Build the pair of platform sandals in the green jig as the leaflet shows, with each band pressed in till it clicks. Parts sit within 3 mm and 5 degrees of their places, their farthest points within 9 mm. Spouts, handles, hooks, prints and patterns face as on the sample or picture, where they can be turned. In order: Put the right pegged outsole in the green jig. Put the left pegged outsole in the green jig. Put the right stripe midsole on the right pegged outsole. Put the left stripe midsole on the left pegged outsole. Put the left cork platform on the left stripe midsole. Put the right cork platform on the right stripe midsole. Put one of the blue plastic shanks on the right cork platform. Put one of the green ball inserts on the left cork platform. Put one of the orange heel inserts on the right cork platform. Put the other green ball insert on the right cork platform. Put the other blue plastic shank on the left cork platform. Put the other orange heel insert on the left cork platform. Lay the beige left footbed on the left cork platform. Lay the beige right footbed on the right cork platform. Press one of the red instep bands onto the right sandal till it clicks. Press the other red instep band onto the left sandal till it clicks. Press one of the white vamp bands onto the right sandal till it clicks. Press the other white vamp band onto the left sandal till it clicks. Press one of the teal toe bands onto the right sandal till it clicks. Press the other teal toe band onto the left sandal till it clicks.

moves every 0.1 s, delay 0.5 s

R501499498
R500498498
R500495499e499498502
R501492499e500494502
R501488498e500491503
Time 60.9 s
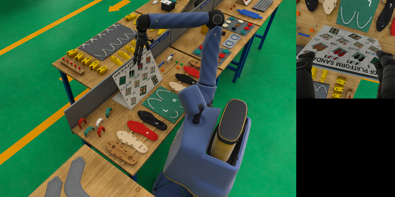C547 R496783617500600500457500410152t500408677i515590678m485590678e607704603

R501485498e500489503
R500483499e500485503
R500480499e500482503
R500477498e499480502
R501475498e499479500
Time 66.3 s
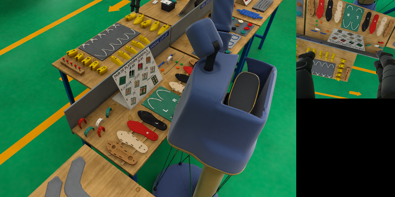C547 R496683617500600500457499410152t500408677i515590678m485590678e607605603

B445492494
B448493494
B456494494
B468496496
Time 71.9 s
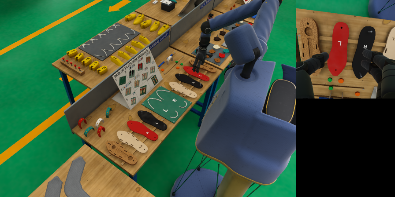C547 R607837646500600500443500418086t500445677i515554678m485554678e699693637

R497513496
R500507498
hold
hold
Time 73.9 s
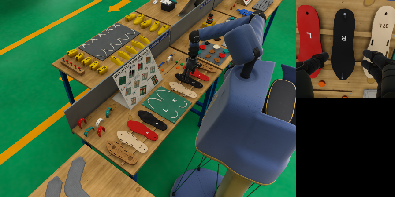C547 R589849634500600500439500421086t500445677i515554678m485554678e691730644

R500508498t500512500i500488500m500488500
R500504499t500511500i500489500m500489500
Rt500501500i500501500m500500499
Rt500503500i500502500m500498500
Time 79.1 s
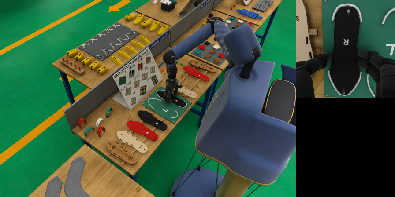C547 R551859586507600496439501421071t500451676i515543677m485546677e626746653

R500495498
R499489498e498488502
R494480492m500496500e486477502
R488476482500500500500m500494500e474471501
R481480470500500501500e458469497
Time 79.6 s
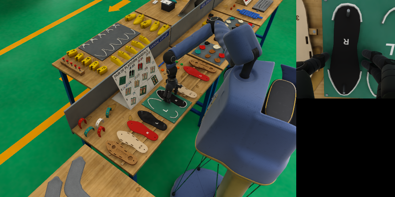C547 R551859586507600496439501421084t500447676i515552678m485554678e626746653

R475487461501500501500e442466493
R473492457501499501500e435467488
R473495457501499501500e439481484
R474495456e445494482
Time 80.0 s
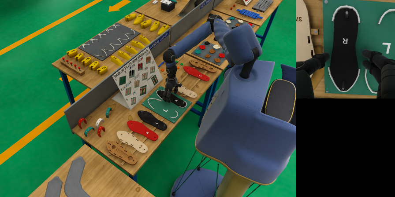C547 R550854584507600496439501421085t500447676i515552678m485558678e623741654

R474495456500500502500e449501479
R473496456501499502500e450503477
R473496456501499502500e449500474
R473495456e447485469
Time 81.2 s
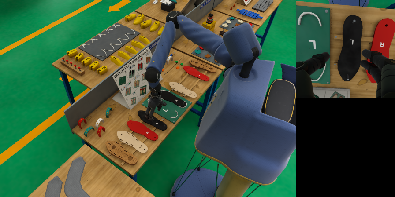C547 R516847533501600500440501420083t500447676i515552678m485552678e549720626

hold
R500504499500499501500
R500511499
R501516499501500501500
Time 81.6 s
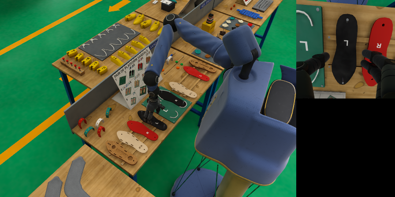C547 R515850530501600500440500420083t500447676i515552678m485552678e546723624

R501518499t500504501i500496500m500496500
R501516499t500512500i500488500m500488500e501510501
R500512499t500512500i500488500
R500505499t500506500i500495500m500494500
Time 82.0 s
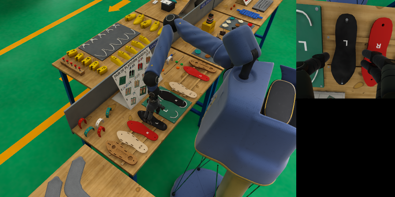C547 R514851530500600500441500419083t500447676i515552678m485552678e546724624

Rt500501500m500499500
R501501499t500504499i500499499m500496499
hold
Rt500506499i500496499m500494499
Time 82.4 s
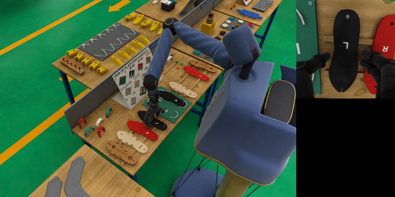C547 R515859530500600500441500419075t500451677i515548678m485549678e545730623

hold
R501499498m500494500
R501494498
R502489500
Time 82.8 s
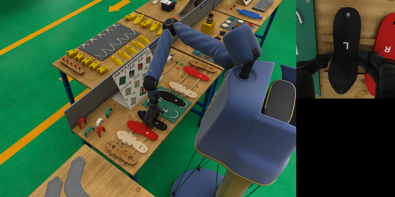C547 R514860530499600501441500419066t500455677i515543678m485545678e545730623

R506485506
R512484515t500506500i500496500m500494499
R519488526
R525493536e545493533
R528495540e551493534
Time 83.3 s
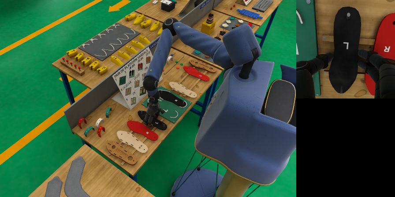C547 R514859530499600501441500419063t500457676i515541678m485544678e545730623

R528496539500501500500e554495532
R525498534t500507499m500494499e549496527
R519501527
R511504515
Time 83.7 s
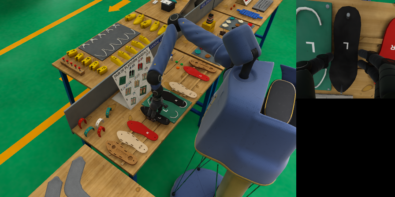C547 R521854539499600501441500419062t500457677i515540678m485543678e554726630

R505507506
R502504501
R501500499
hold
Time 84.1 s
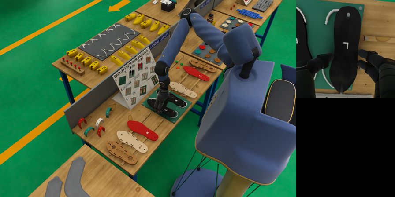C547 R532854556499600500440499420061t500458677i515540678m485543678e576723642

hold
R500501499502500500500
R500505499503500501500t500505499m500495500
R500506498503500501500t500501500i500499500m500498500
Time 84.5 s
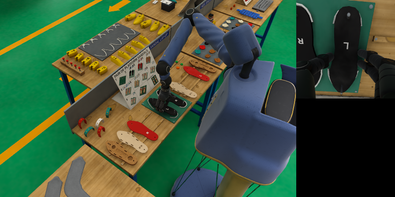C547 R534856560499600500440500420061t500458677i515540678m485543678e582725645

R500505498t500499500i500501500m500501500
R500503498t500498500i500503500m500502500
Rt500496500i500504500m500504500
Rt500495500i500506500m500505500
Rt500492500i500511501m500509500
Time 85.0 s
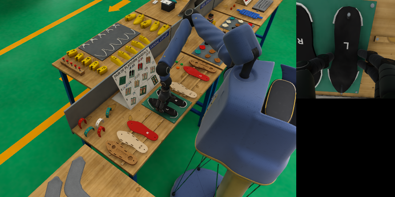C547 R534857560499600502440501420060t500458677i515540678m485543678e580726644

R500500499i500512501m500509500
Ri500512501m500509500
Ri500510501m500502500
Ri500508501m500497500
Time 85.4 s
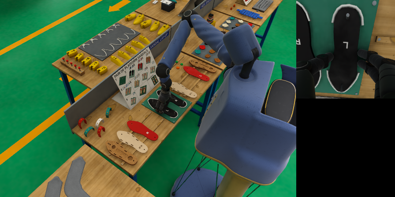C547 R534859559498600504440502420063t500456677i515540677m485544678e578727644

R500499499
R500494498
R499487496m500498500
R494480488i500497500e488486496
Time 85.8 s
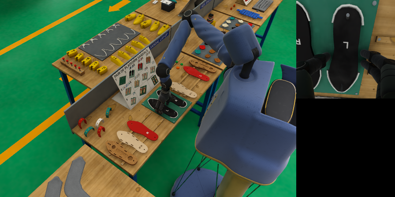C547 R534859560498600503440502420079t500449677i515548678m485553678e579727644

R487476477t500499500m500501500
R478481466i500496500m500501500
R472488458499500499500e453496474
R469493454499499499500e452499470
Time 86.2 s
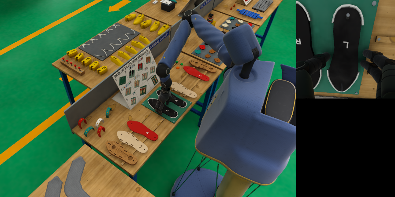C547 R534858560498600503440502420082t500449677i515555679m485551678e579727644

R470495454499499500500e455502469
R470496454e457502467
R470495454498499500500e460501466
R470496454
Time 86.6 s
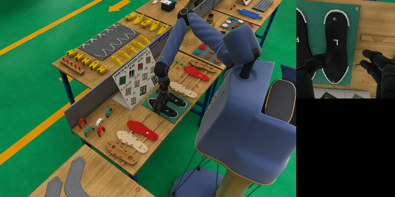C547 R528850551498600504440502420081t500448677i515553679m485551678e567721638

R470496457499500500500
R477501464499500500500
R483503473
R491507485e491507489
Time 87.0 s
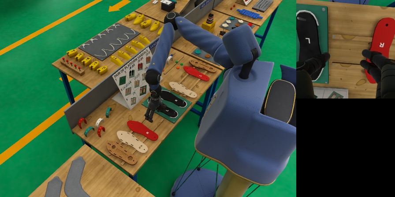C547 R514848531499600502441501419081t500448677i515552679m485551678e545720623

R497509494e498507498
R500506499e502507502
Re503503504
hold
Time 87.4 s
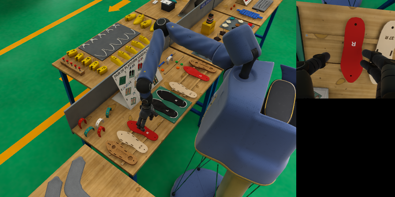C547 R502847512500600501441501419081t500448677i515552679m485551678e529722608

R501500498
R500499498500500500500
R501505498
R501511499
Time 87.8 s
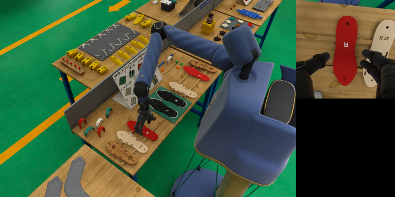C547 R499851509500600500441500419081t500448677i515552679m485551678e526725604

R501516499
R502519498t500504500i500496500m500496500
R501516498t500512500i500488500m500488500
R500511498t500512500m500488500
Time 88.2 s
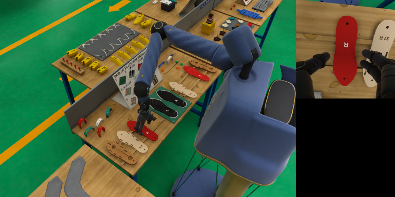C547 R499851508500600500442500419081t500448677i515552679m485551678e526725604

R501506499t500510500i500489500m500489500e501502501
R501502499t500501499i500501499m500499499e501500501
Rt500504499i500500499m500496499
Rt500506499i500499499
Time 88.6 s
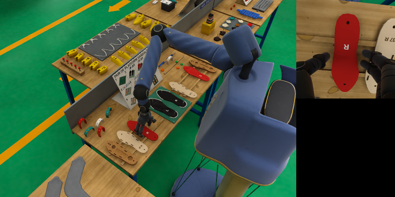C547 R500858508500600500442500419080t500448677i515551679m485551678e526731604

Rt500508499i500496499m500493500
hold
R501499499
R501494499
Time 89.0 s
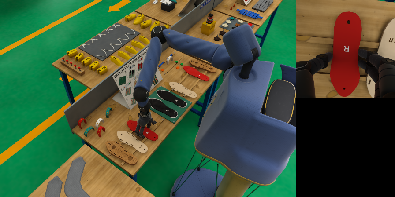C547 R500861508500600500442500419065t500455677i515542679m485544678e526732603

R501488500
R505480506
R512476514
R520480525
R526486534e533488536
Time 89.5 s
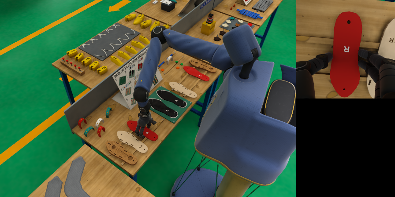C547 R500861508500600500442500419065t500456676i515542678m485545678e526732603

R530492539e538490538
R531496540500501499500e541493538
R531497540500501499500e545497538
R530496540e549498537
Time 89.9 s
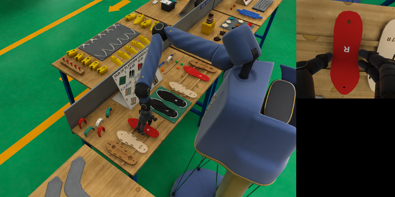C547 R502854512500600500441500419065t500455676i515542678m485545678e529727608

R531497540e550496534
R531497540e553495532
R531496540e557498531
R531496540e561498529
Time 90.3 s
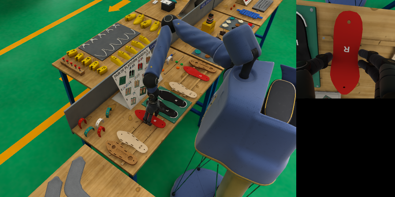C547 R515850529500600500441499419065t500456676i515542678m485545678e545723623

R530497540500501500500e561496525
R530497539
R530496540
R530497539
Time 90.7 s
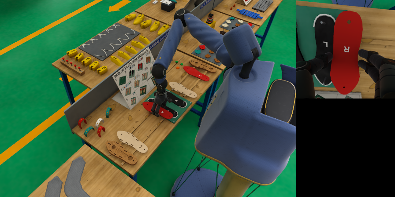C547 R528849547500600499441499419065t500456676i515542678m485545678e567721638

R526498533e556499510
R520500526501501499500e543500506
R512505516e526504503
R505507507e513504502
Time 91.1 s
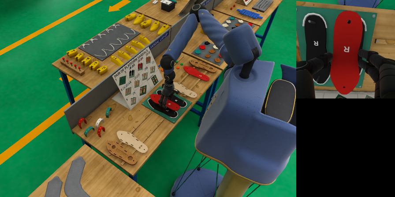C547 R542848566499600499440499420065t500456676i515542678m485545678e595719650

R501504501
hold
hold
hold
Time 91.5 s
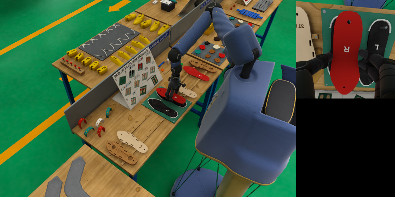C547 R554848581500600499440499420065t500456676i515542678m485544678e620719655

R501500499502500502500t500510499i500495500m500491499
R502502498503499503500t500518496i500489498m500485497
R502504498503499503500t500525494i500482497m500479496
R501506498503500502500t500525494m500478496
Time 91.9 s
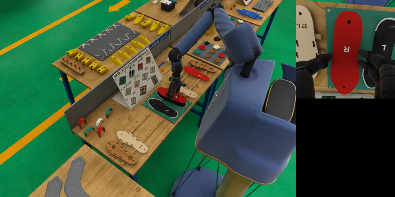C547 R555851583501600499440500420065t500456676i515542678m485544678e622720655

R501511499t500526494i500481497m500477496
R500515499501500501500
R500515499
R501512498
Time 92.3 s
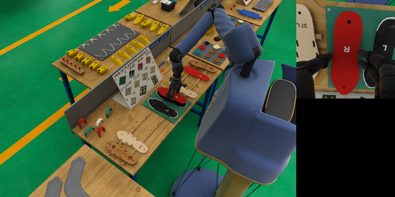C547 R555851583498600502440500420064t500456676i515542678m485544678e622721655

R501508498
Rt500520496i500487498m500483497
R500500499t500507499i500495499m500494499
R500498499t500499500i500501500m500501500
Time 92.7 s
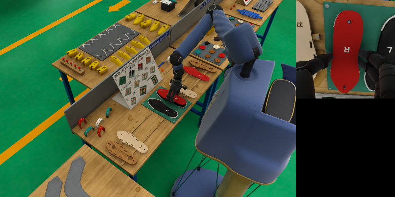C547 R555856583496600504440501420063t500457676i515541678m485544678e620724655

Rt500498500i500502500m500502500
Rt500497500i500503500m500503500
Rt500496500i500504500m500504500
Rt500495500i500506500m500505500
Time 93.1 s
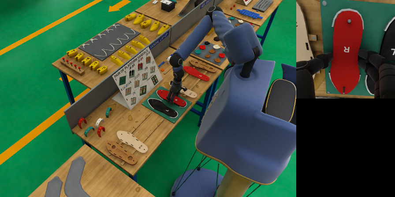C547 R555859583496600504440501420063t500457676i515541677m485544678e620726655

Rm500502500
R501498498t500498500
R501493498
R502487500e509492502
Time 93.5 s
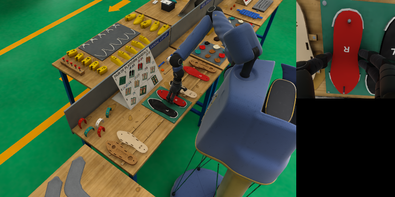C547 R555859583496600504440501420068t500454676i515543678m485546678e620726655

R507481506e520488501
R513477513t500499501i500502501m500501500
R522481524499501499500t500499501
R528489534t500499500
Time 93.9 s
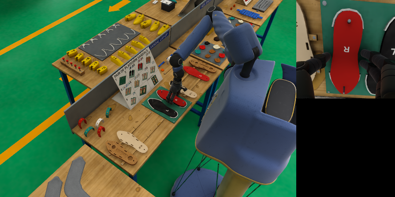C547 R555859583496600504440501420077t500449676i515548678m485550678e620726655

R530494539499501499500
R531496540
R531497539500501499500
R531497538500501499500
